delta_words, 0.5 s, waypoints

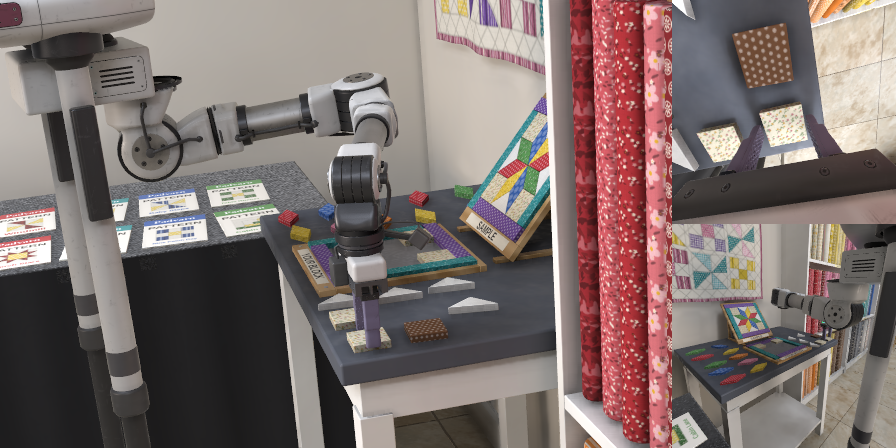R -10 598 1489, -1 100 1, 18 1 -98, 59. Base. Camera 619, -3 28 96, 100 9 0

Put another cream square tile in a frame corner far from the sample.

R up 22 away 4 close 9 B500500500
